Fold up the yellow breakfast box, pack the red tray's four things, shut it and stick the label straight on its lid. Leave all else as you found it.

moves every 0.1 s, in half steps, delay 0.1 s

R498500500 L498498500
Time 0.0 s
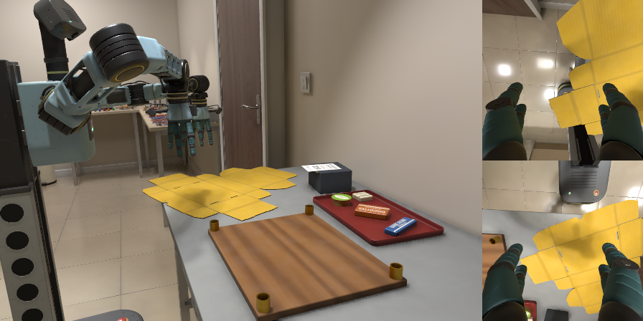C514 R448553513500600500462500593112t519434631i519566631m481566631r481434631e435488438 L452565608500600500538500407112t519566631i519434631m481434631r481566631e382519637

B502496499
B507487497
B513474495
B519461492
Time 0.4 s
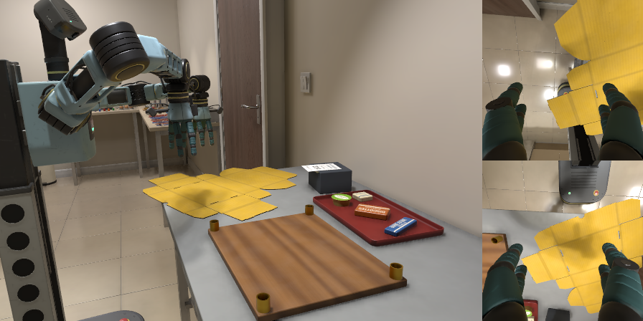C514 R452552509500600499463501593112t519434631i519566631m481566631r481434631e438488434 L456564605500600499537499407112t519566631i519434631m481434631r481566631e387519633

R506502489 B523451490
B526445488
R497498496 L497498496 B527443488
B527445489
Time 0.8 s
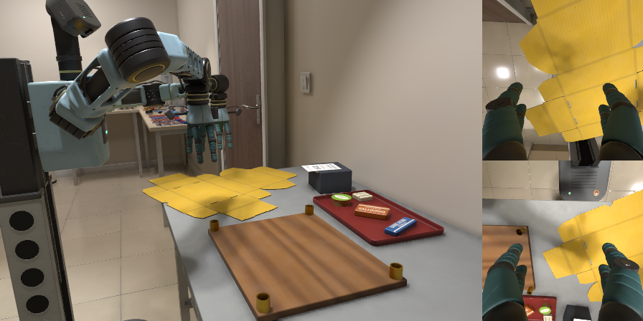C514 R470553488500600500466500594112t519434631i519566631m481566631r481434631e453488414 L477564583500600500534500406112t519566631i519434631m481434631r481566631e408519616

B524450490
B520459491
B514471494
B507485497
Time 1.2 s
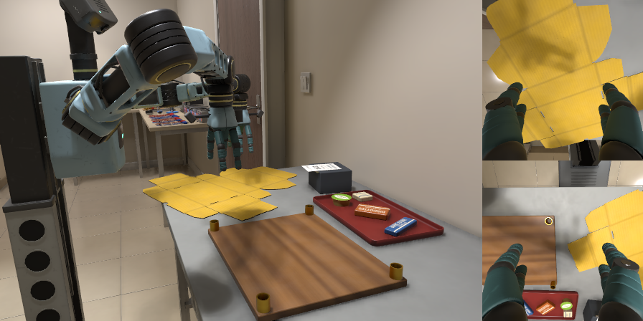C514 R484553471499600500468499595112t519434631i519566631m481566631r481434631e465488399 L493564566499600500532500405112t519566631i519434631m481434631r481566631e425519601

B506496499
B514501500
B528501500
B537499500
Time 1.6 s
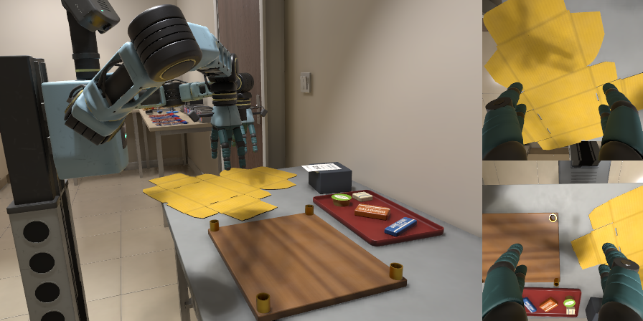C514 R487552473501600500468500595112t519434631i519566631m481566631r481434631e471488400 L497564568501600500532499405112t519566631i519434631m481434631r481566631e431519602

B540498499
B535498499
B524499500
hold
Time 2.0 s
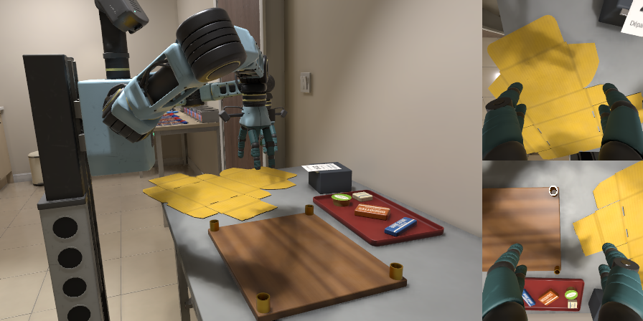C514 R504553477499600500469500595112t519434631i519566631m481566631r481434631e484488403 L514565572499600500531500405112t519566631i519434631m481434631r481566631e445519606

hold
hold
hold
hold
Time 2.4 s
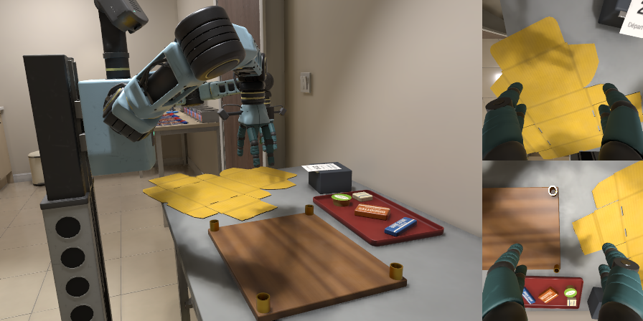C514 R502552477500600500468500595112t519434631i519566631m481566631r481434631e484488403 L512564572500600500532500405112t519566631i519434631m481434631r481566631e444519606

hold
hold
hold
hold
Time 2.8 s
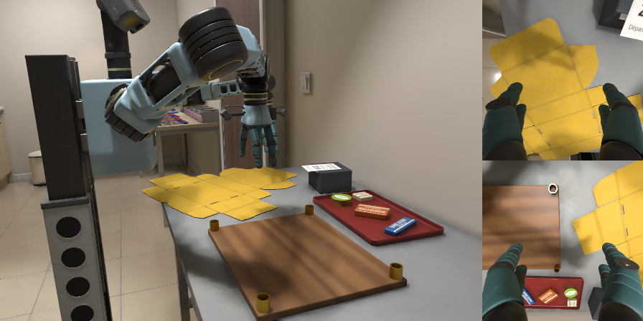C514 R503553477500600500468500595112t519434631i519566631m481566631r481434631e484488403 L512564572500600500532500405112t519566631i519434631m481434631r481566631e445519606

hold
hold
R498498500 L498498500
R498490500e500490502 L498490500e502490498
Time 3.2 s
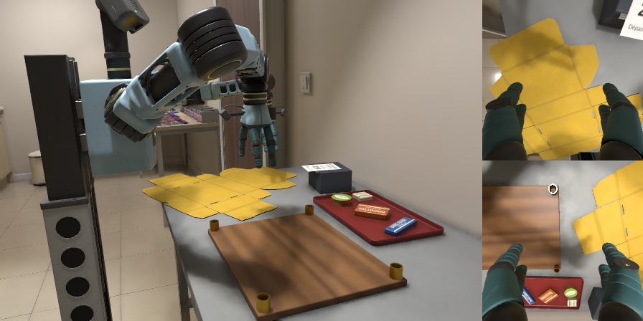C514 R503553477500600500468500595112t519434631i519566631m481566631r481434631e484488403 L513564572500600500532500405112t519566631i519434631m481434631r481566631e445519606

R496476499e500476502 L496474499e502478498
R498458498e502460502 L498458500e502460498
R498442498e502446502 L498440498e502446498
R498428500e500438502 L498428500e504436497
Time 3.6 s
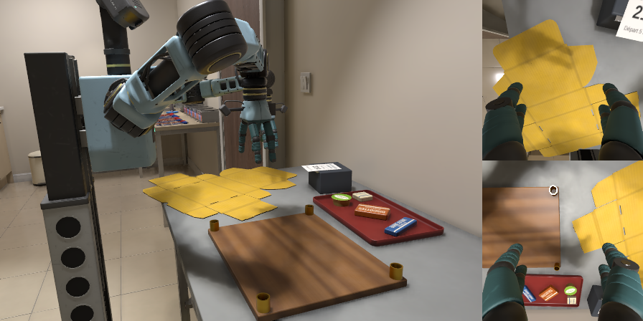C514 R503548477500600500468500595112t519434631i519566631m481566631r481434631e484484403 L513559572500600500532500405112t519566631i519434631m481434631r481566631e445514606

R498428500e500438502 L498428498e504436497
R498432500e500440502 L498434500e502438498
R498438500e500442502 L498438500e502442498
R498444500e502444502 L498444500e502446498
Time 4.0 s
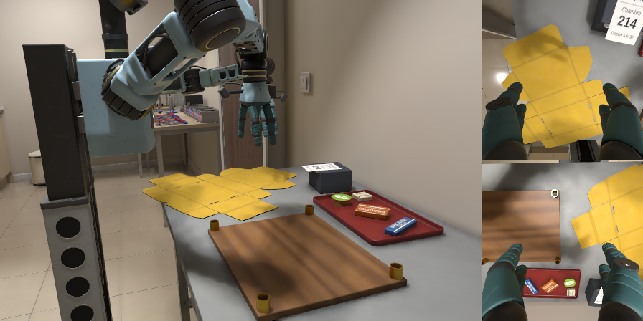C514 R503537477500600500468500595112t519434631i519566631m481566631r481434631e484474403 L513549572500600500532500405112t519566631i519434631m481434631r481566631e445505606

R498444500e502442502 L498442500e502444498
R498442498e502440502 L498442498e502442498
R498438498e502438502 L498438498e502438498
R496436499e500436502 L496436499e502436498
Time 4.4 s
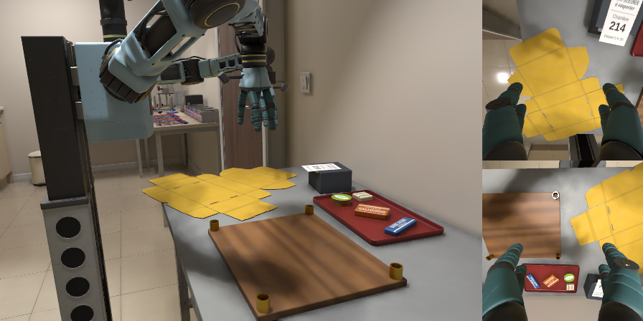C514 R503528477500600500468500595112t519434631i519566631m481566631r481434631e484465403 L513540572500600500532500405112t519566631i519434631m481434631r481566631e445496606

R496440501e502438502 L496440501e502440500
R498450500e505440503 L496450501e500444500
R498466500e505456503 L498466500e502460500
hold
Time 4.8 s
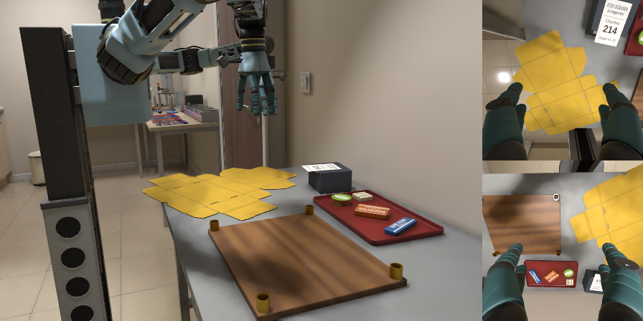C514 R503520477500600500468500595112t519434631i519566631m481566631r481434631e484456403 L512532572500600500532500405112t519566631i519434631m481434631r481566631e444487606

hold
hold
hold
hold
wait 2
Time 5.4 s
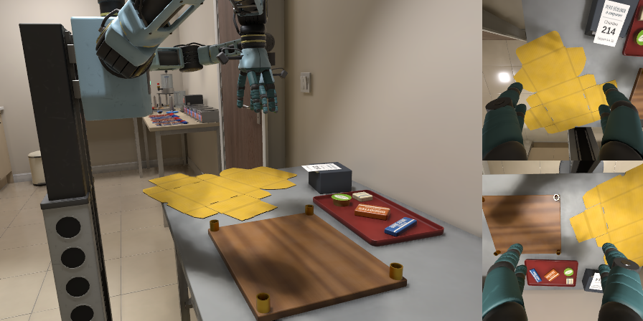C514 R503519477500600500468500595112t519434631i519566631m481566631r481434631e484455403 L513531572500600500532500405112t519566631i519434631m481434631r481566631e445486606

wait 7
L497502495496500501500
L494510479486498501500
L489518457470496502500
L483524434453492501500e486528511
L477524409433486503500e477532517
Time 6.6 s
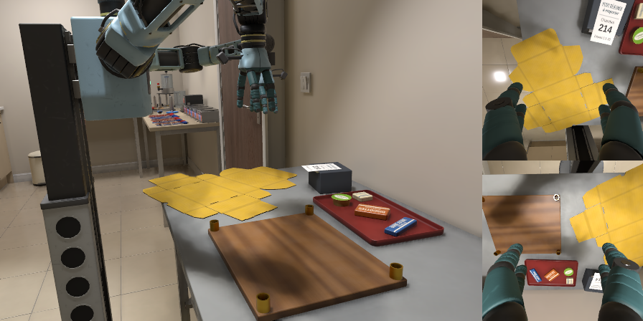C514 R503519477500600500468500595112t519434631i519566631m481566631r481434631e484455403 L512533568499600491532492406112t519566631i519434631m481434631r481566631e444488607

L475516387416476507500e469538520
L474498373398466511500e464550522
L480470369383452518500e450554526
L494438379370438524500e444560526
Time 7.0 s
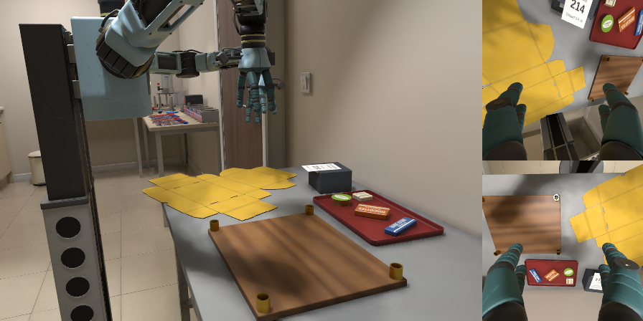C514 R503519477500600500468500595112t519434631i519566631m481566631r481434631e484455403 L508535550499587450544456422112t519566631i519434631m481434631r481566631e438495610

L518402398363424530500e442556524
L553372430359412537500e447550519
L594352469360400543500e462538512
L631352510366392552500e478524504
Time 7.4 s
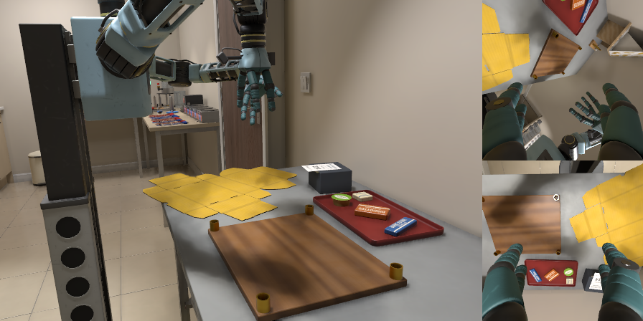C514 R503519477500600500468500595112t519434631i519566631m481566631r481434631e484455403 L512520533518536409571431487112t519566631i519434631m481434631r481566631e431502614

L655382552374384564500e492516500
L659436588386382580500e501512496
L643510612400382600500
L611586622412388620500e507508494
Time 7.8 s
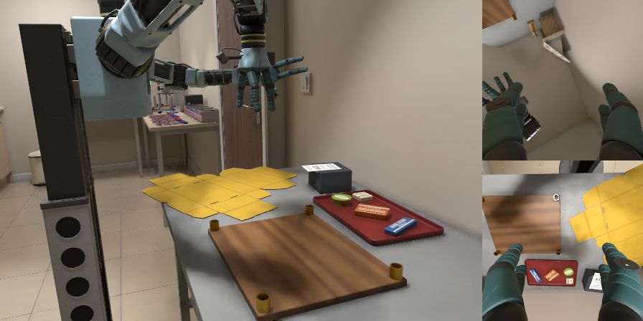C514 R503519477500600500468500595112t519434631i519566631m481566631r481434631e484455403 L536501540566493426571475566112t519566631i519434631m481434631r481566631e430503613

L565654628422394636500e505508495
L512708640424394650500e498502500
L456738666422388659500e489496506
L402742689420374657500e482488512
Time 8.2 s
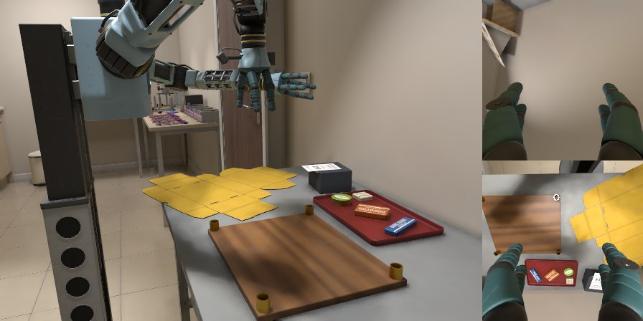C514 R503519477500600500468500595112t519434631i519566631m481566631r481434631e484455403 L548523562591529469516544588112t519566631i519434631m481434631r481566631e429504614

L355722699422362650500e477486515
L321686683432356638500e473486516
L303642654444362624500e475484515
L304602619457374609500e478486513
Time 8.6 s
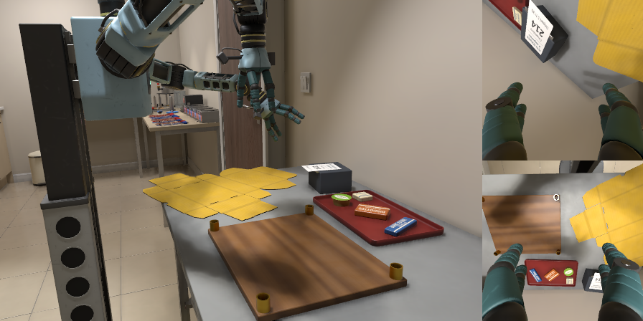C514 R503519477500600500468500595112t519434631i519566631m481566631r481434631e484455403 L528558591555584499425550543112t519566631i519434631m481434631r481566631e425502616

L319566586468390594500e482488510
L343540559477408580500e487490507
L375520540485428564500
L409508525491450547500
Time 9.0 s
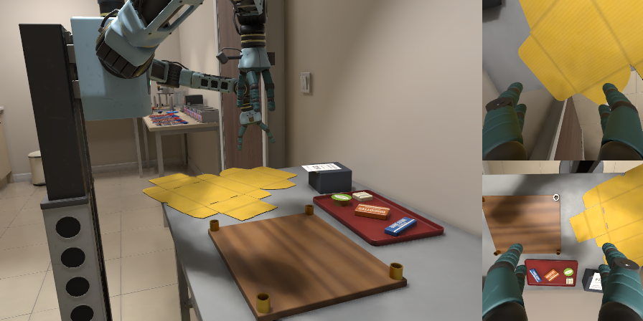C514 R503519477500600500468500595112t519434631i519566631m481566631r481434631e484455403 L500570605508600501401508486112t519566631i519434631m481434631r481566631e421500618

L444502514494468530500
hold
L486498501
hold
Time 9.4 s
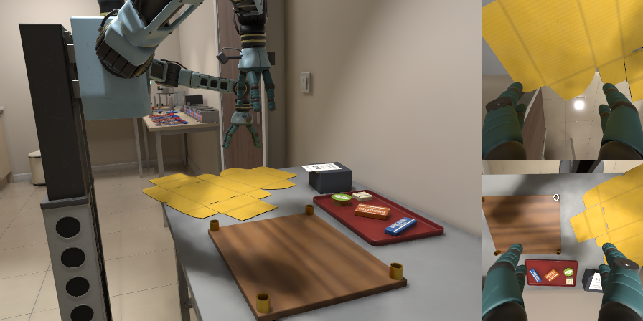C514 R503519477500600500468500595112t519434631i519566631m481566631r481434631e484455403 L491570608492600497406492468112t519566631i519434631m481434631r481566631e420500618

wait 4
L498498498
hold
hold
L498498498
R495502503502496502500
R488504513506490507500 L498498498
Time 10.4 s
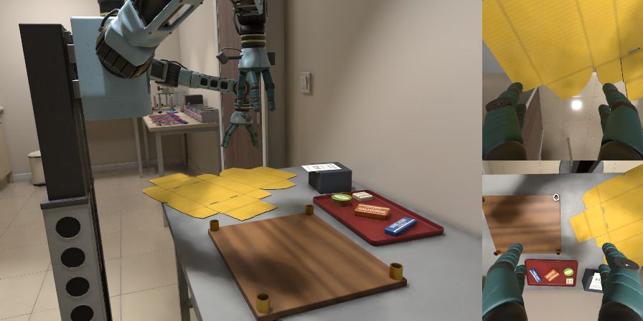C514 R503519477500600500468500595112t519434631i519566631m481566631r481434631e484455403 L490570607492600497406491468112t519566631i519434631m481434631r481566631e420500618

R479508525511480512500
R469510537518470519500e513508514
R457514552526460525500e515510515
R448512566535450530500e520512520
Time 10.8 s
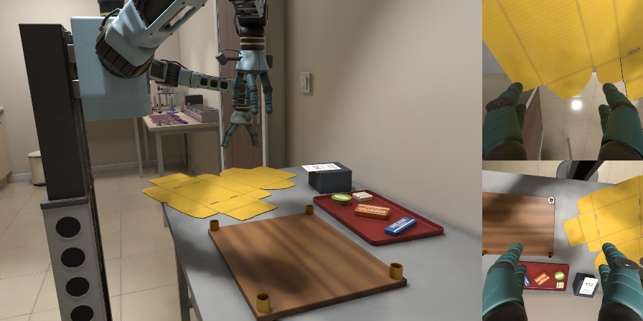C514 R499521482491599507456490589112t519434631i519566631m481566631r481434631e486456405 L490570607492600497406491468112t519566631i519434631m481434631r481566631e420500618

R439510580544442534500e525516523
R431504594556438536500e530522527
R427498605568436535500e532528528
R429488614580438533500e535534530
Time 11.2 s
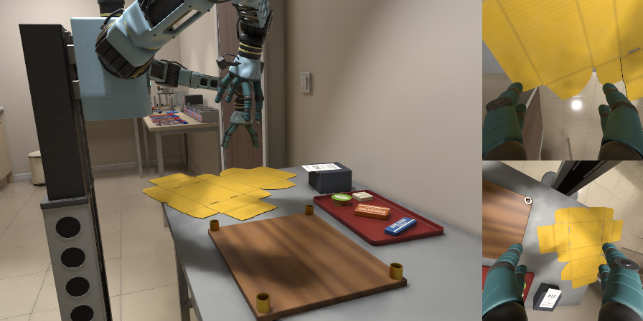C514 R489522496468592524436460566112t519434631i519566631m481566631r481434631e490458409 L490570607492600497406491468112t519566631i519434631m481434631r481566631e420500618

R435478623591442526500e537542533
R445466632600450520500e538546535
R460460637609462513500e539554539
R479456639613476504500e537560540
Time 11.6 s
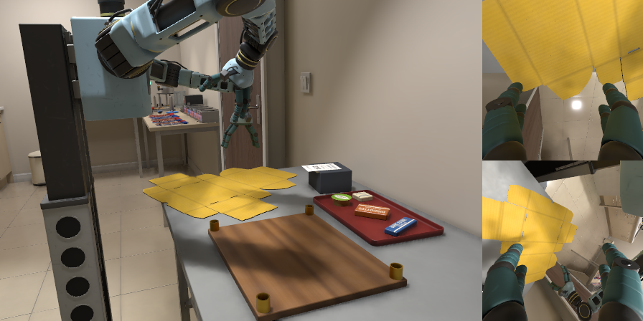C514 R479518516446567551430431518112t519434631i519566631m481566631r481434631e496464415 L490570607492600497406491468112t519566631i519434631m481434631r481566631e420500618

R504456638611494494500e535566540
R527464635605510485500e533572540
R553476630594528473500e530574545
R576496625580542461500e526576548
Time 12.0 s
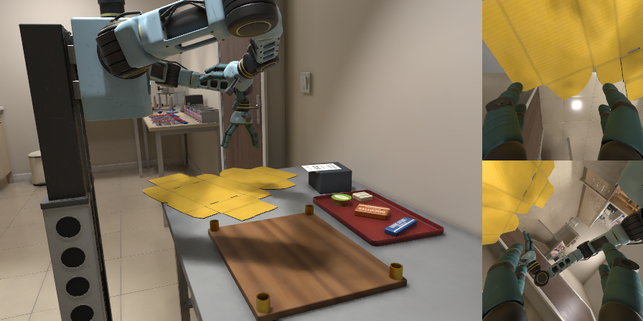C514 R481511539448533579426436478112t519434631i519566631m481566631r481434631e501474421 L490570607492600497406491468112t519566631i519434631m481434631r481566631e420500618

R593518616561554449500e522576549
R605542605536562438500e519572555 L498498498e504498499
R606570591508562431500
R594598571481556428500e511562563 Le504496499
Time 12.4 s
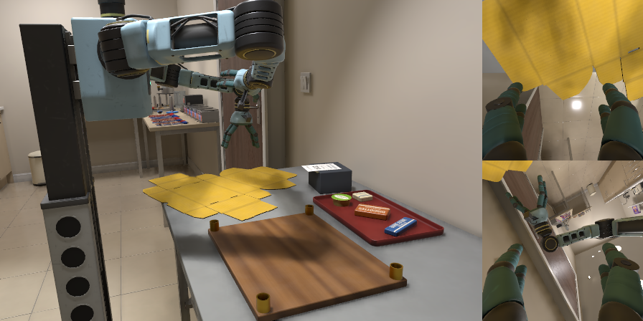C514 R497515557480520596407465488112t519434631i519566631m481566631r481434631e504484430 L490570608492600497406491468112t519566631i519434631m481434631r481566631e420500618

R574618550457544429500e507560564
R546630527437528433500e503552567
R515640505423508440500e499550567
R483640485414488448500e496546570
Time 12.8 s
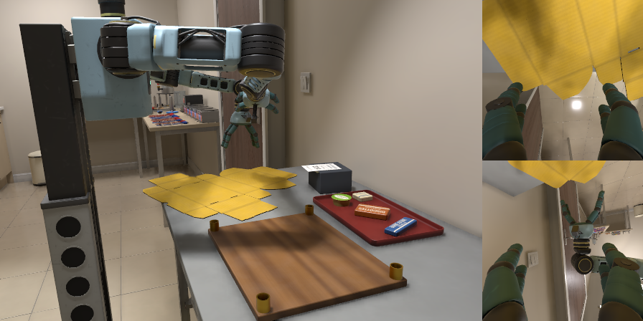C514 R508534563510545589401501510112t519434631i519566631m481566631r481434631e505492440 L490570608492600497406491468112t519566631i519434631m481434631r481566631e420499618

R453632469410470459500e493540567
R430616457412454471500e491536565
R414598448417444482500e490532559
R407578443427436490500e488530553
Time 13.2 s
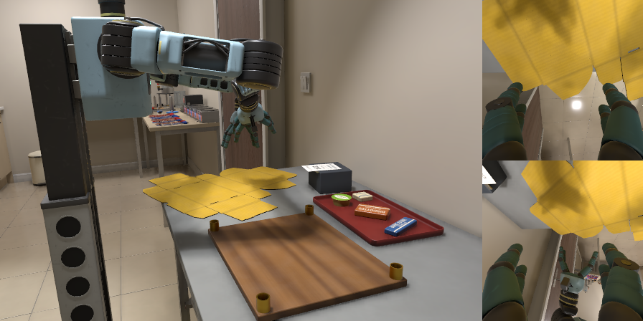C514 R500554558508578562403520487112t519434631i519566631m481566631r481434631e504498449 L490570608492600497406491468112t519566631i519434631m481434631r481566631e420499618

R405560442436434499500e488526549
R409542445446436505500e488522541
R419528451457440509500e489518535
R432516459467448509500e490516531
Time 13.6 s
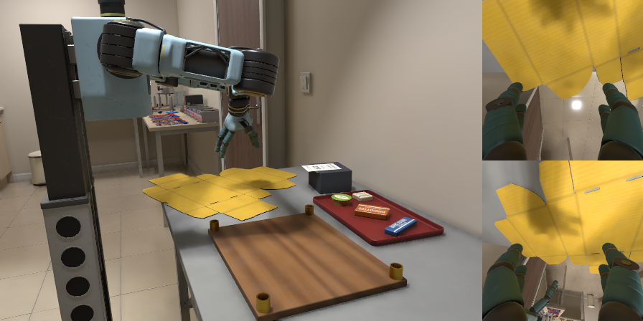C514 R486562549491594534414510450112t519434631i519566631m481566631r481434631e502502455 L490570608492600497406491468112t519566631i519434631m481434631r481566631e420499618

R448510466475460509500e492512522
R464504475483472506500e493510518
Re496506509
hold
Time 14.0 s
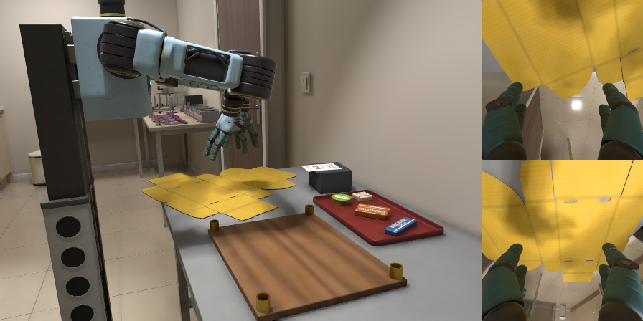C514 R479564545483596521424501435112t519434631i519566631m481566631r481434631e501503458 L490570608492600497406491468112t519566631i519434631m481434631r481566631e420499618

hold
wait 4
R497498496
hold
hold
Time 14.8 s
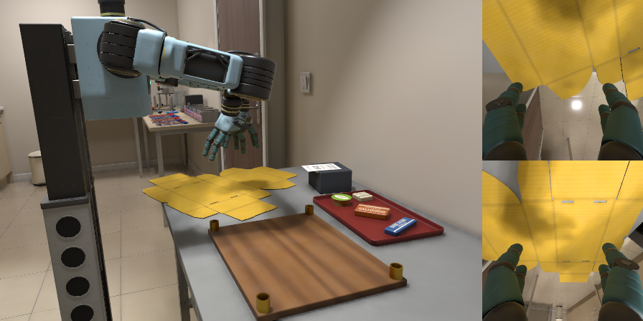C514 R478563545482596520425500434112t519434631i519566631m481566631r481434631e501503458 L490570608492600497406491468112t519566631i519434631m481434631r481566631e420499618

hold
R494526530 L522512489t500490500i500510500m500509500r500490500
R491552565 L547524482t500488500i500512500m500512500r500488500
R487576595 L568538474t500489500i500511500m500511500r500489500
R485586605 L576542472t500489500i500511500m500511500r500489500
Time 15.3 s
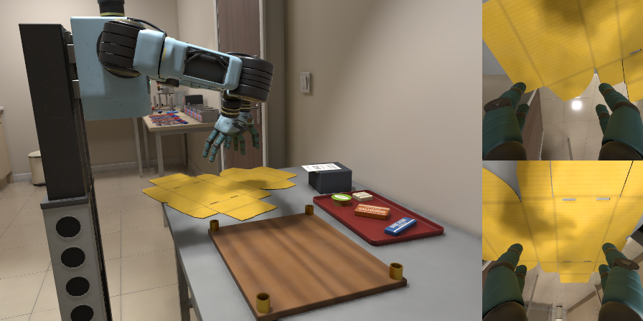C514 R478568550482596520425500434112t519434631i519566631m481566631r481434631e498506466 L494572606491600497406491468097t519556631i519443632m481443632r481557632e426501616

R484590603502500500500 L574544473t500489499i500511500m500511500r500489500
R484592593 L566542474t500489495i500511497m500511497r500489497
R487594568 L549542478t500488487i500511491m500511491r500489491
R490590541 L530538486t500484483i500514485m500514485r500486485
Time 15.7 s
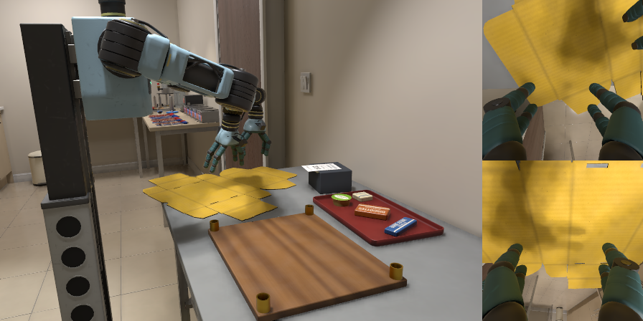C514 R476582566481596520425499434112t519434631i519566631m481566631r481434631e487513481 L505579603491600496406490468071t519543629i519456630m481455630r481545630e437505608

R493566518 L513528491t500489489i500513488m500513488r500487488
R497538505 Lt500496500i500511497m500511497r500489497
Lt500499497i500502495m500503495r500497495
Lt500498496i500503494m500503494r500497494
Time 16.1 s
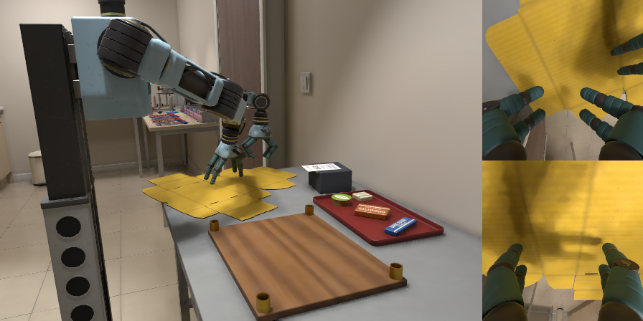C514 R475592570481596520425500434112t519434631i519566631m481566631r481434631e481516485 L508584602491600497406491468044t519531617i519470619m481470619r481530619e439507606

Li500501494r500499494
Lt500497498i500504498m500504498r500497498
R500502498 Lt500499500i500500499m500500499r500501500
R500508498 L500500498t500501500i500500499m500500499r500500499
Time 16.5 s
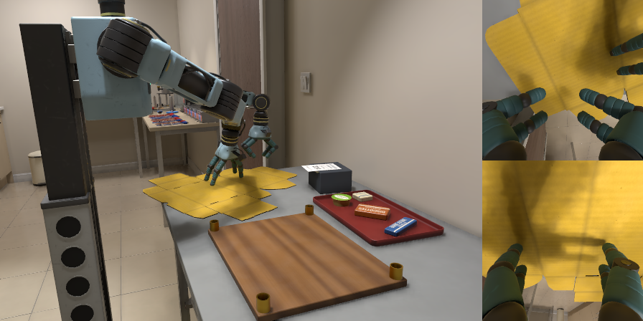C514 R475592570482596521425500434112t519434631i519566631m481566631r481434631e481516485 L508584602492600497406491468039t519527612i519472614m481472614r481528614e439507606

R498518498 L500504498t500501500
R498524498 L499506496i500500499
R500526498 L497506496
R500520498
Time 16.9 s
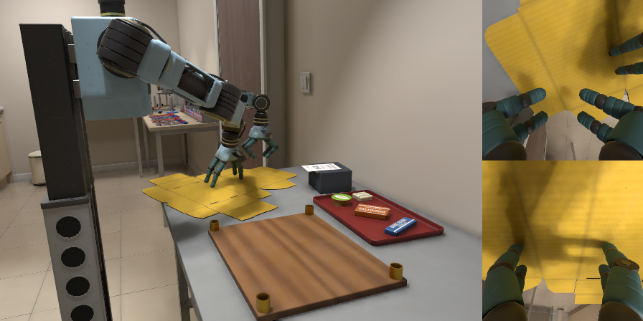C514 R475595570482596521425500434112t519434631i519566631m481566631r481434631e479518486 L508585602492600497406491468040t519528612i519472613m481472613r481528613e439507606

R497516495500502500500 L499502494
R485516477493512495500e510502490 L507508476
R470518455488522492500e527500474 L519514451
R459518439485530489500 L524518428
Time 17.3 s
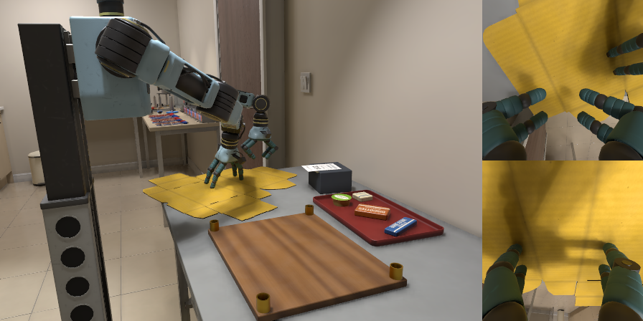C514 R475595569483597519423499436112t518431630i519567631m481566631r481434631e480517485 L509586600492600497406491468040t519528612i519472613m481472613r481528613e440508605

R453516430485532487500t501504502i500499501 L527518413
R455516430485532487500t502506502i500498501 L528518407
R456516435483530489500t502507503 L528520407
R459514439484528491500t502507503i500496502 L530524406
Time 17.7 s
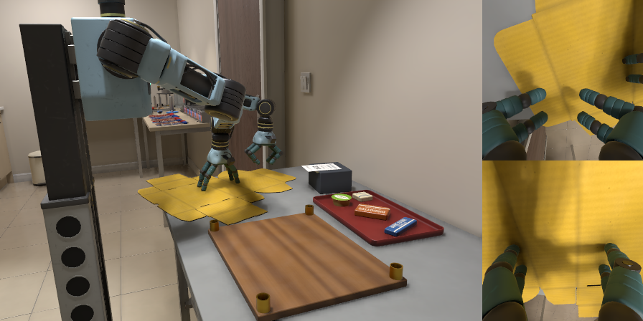C514 R469596560492599512414500449112t518431630i519568630m481566631r481434631e485516481 L513589588491600497406491468040t519528612i519472613m481472613r481528613e446511598

R459516441484528491500t502507503i500496502 L530526406e543514438
R459516439484528493500t502508503i500496502 L530528406e543512432
R461516440484528493500i500496502 L529526410
R470514453t501509503 L519520433
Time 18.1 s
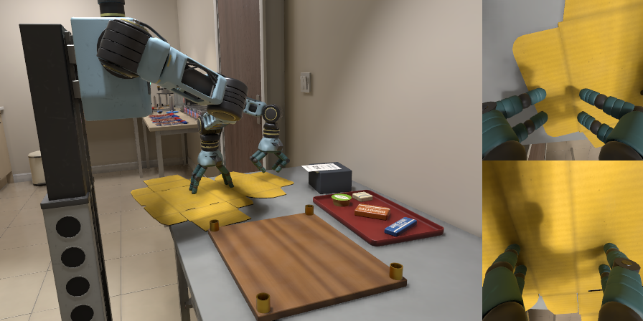C514 R463596552498600504408500461112t519431630i519567631m481566631r481433631e486516480 L518593574491600497406491468040t519528612i519472613m481472613r481528613e452513589

hold
R491514484498506498500i500496501
Rt500507503r500502501 L501500494
hold
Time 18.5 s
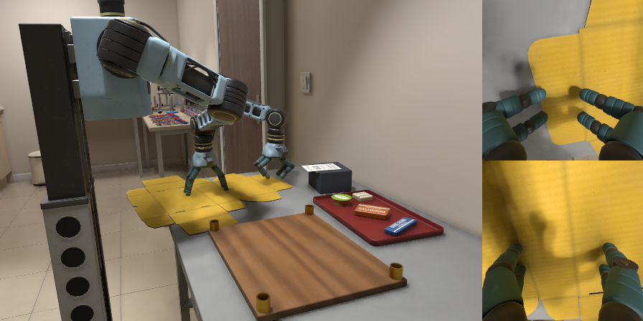C514 R460596548499600501406500467112t519434631i519566631m481566631r481432630e486516479 L520595567491600497406491468040t519528612i519472613m481472613r481528613e454514585

Rr500503501
R496512493
R499498494t500508503
R505484497500500500500r500504502
R522480506500492500500 L498496498
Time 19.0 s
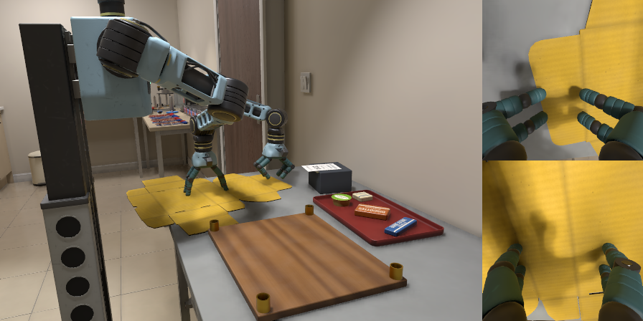C514 R460596548500600500406500467112t519435632i519565631m481566631r481433631e486516479 L520595567492600497406491468040t519528612i519472613m481472613r481528613e454514585

R538484515500482500500i500498501r500502500 L498494498
R547496521500476500500t500498499i500502500r500499500 L498492498
R545508521500476500500t500494498r500498499
R532520516 L498494498
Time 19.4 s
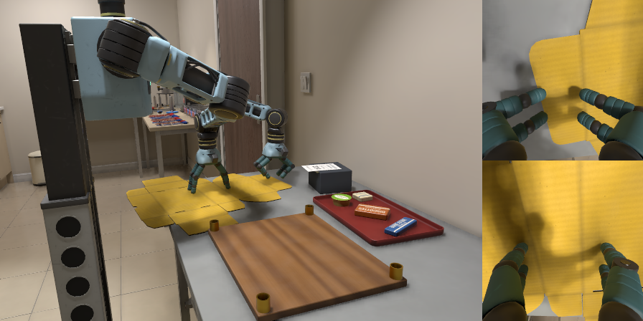C514 R466594550499600500409500459108t519439633i519564632m481566631r481435632e486515480 L520595567492600497406491468040t519528612i519472613m481472613r481528613e454514585

R518528509t500496498i500501499
R506524501
hold
R498518490500504500500t499498499 L500502500
